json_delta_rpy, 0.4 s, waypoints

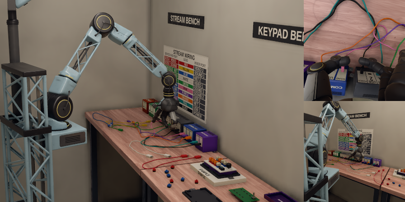R 673 -142 73, 1 0 -100, 16 99 0, 22, tips 0 -23 158, 30 125 157, 0 21 160, -30 125 157. Base. Camera -899 -2158 818, 57 79 -23, 81 -58 1

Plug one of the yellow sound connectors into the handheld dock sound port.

{"arm": {"position": {"x": 32.0, "y": 152.6, "z": 0.4}, "rotation": {"roll": 0.2, "pitch": 0.2, "yaw": 6.1}, "grip": 0.13, "thumb": {"thumb_x": 0.0, "thumb_y": 0.9, "thumb_z": 0.0}, "index": {"index_x": 0.0, "index_y": -0.3, "index_z": 0.3}, "middle": {"middle_x": 0.0, "middle_y": -0.8, "middle_z": -0.8}, "ring": {"ring_x": 0.0, "ring_y": 0.8, "ring_z": -0.2}}, "base": {"forward": 0.3, "left": 0.0, "turn_left": 0.0}}
